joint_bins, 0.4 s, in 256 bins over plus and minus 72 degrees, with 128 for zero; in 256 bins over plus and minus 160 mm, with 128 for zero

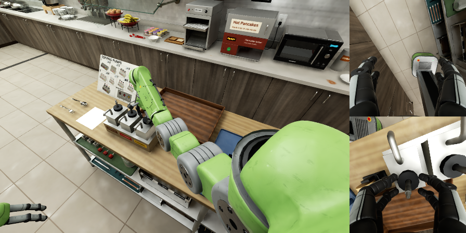R joints 6 51 10 49 125 142 110, 675 -263 188, 0 0 -100, 99 15 0, 44, tips 20 -29 146, 18 31 146, -18 31 146, -18 -29 146. L joints 17 -19 88 48 68 -157 140, 470 318 189, 0 0 -100, 0 -100 0, 126, tips 18 74 147, 18 -74 147, -18 -74 147, -18 74 147. Torso joints 821. Base. Head -35 45. Camera 102 -47 790, 58 -41 -71, -57 -82 0

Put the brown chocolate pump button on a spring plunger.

128 130 144 120 110 150 110 95 127 125 129 128 130 128 128 128 128 128 126 128 128 128 128 128 128 128 128 255 128 128 128 128 128 128 128 128 128 128 128 128 128 128 128 128 128 128
